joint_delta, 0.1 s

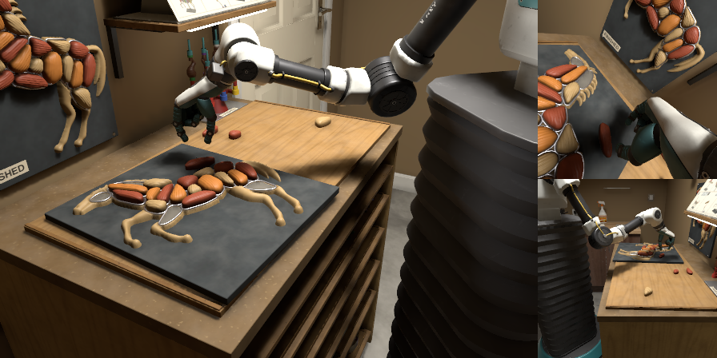R joints 13 24 96 9 -75 27, 503 -408 89, 0 1 -100, 91 -41 0, 22, tips 15 21 124, 15 73 125, 6 43 75, -10 40 66, -22 39 59. Torso joints 443. Base. Camera 526 513 471, -17 -86 -47, -98 20 -1

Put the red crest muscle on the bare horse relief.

R512462484417477568500t500500500i500500500m500500500r500500500l500500501 B500500500
